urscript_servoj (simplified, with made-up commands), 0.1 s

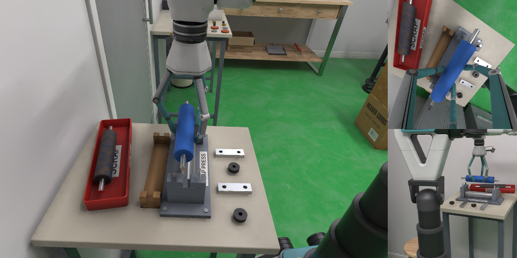R joints 83 45 -92 119 81 -86 -96, 510 -142 132, 1 0 -100, -99 16 -1, 52, tips 0 -27 200, 29 19 200, -29 20 200. Torso joints 451. Camera 569 295 468, -14 -79 -60, -99 14 3
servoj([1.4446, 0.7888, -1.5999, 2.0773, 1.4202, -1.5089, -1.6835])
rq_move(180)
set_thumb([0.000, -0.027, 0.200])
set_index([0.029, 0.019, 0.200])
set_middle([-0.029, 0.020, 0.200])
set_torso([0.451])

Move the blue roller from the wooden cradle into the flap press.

servoj([1.4160, 0.7936, -1.6148, 2.0970, 1.3893, -1.4916, -1.6656])
rq_move(201)
set_thumb([0.000, -0.002, 0.192])
set_index([0.022, 0.004, 0.197])
set_middle([-0.021, 0.005, 0.197])
